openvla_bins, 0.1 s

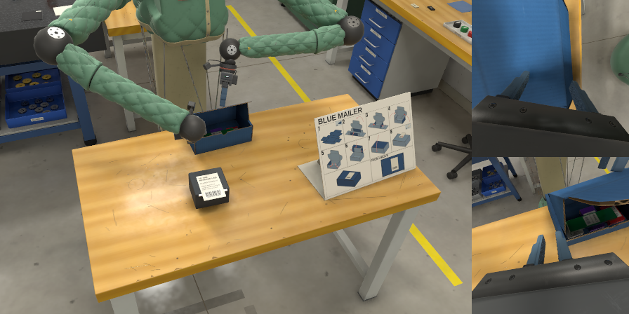R -179 -91 1629, -18 0 98, 97 -18 18, 22. L -54 -224 1781, -15 96 25, -3 -26 97, 80. Base. Camera 1177, 4 -73 -68

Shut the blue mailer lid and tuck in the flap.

123 128 123 119 139 133 51 126 129 129 121 123 119 186 128 128 128
